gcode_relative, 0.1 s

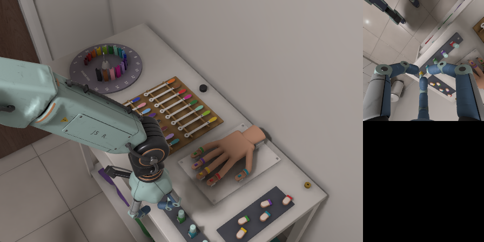R 377 -82 976, 1 0 -100, 98 21 1, 21, tips 0 -19 132, 16 10 133, -16 9 133. Base. Camera 172 -485 1829, 37 52 -77, 82 -57 0

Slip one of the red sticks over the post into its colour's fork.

G91 G1 X0.0 Y0.0 Z0.0 A0.0 B0.0 C0.0 S22.0
M100 (base) 5.7 17.6 0.0
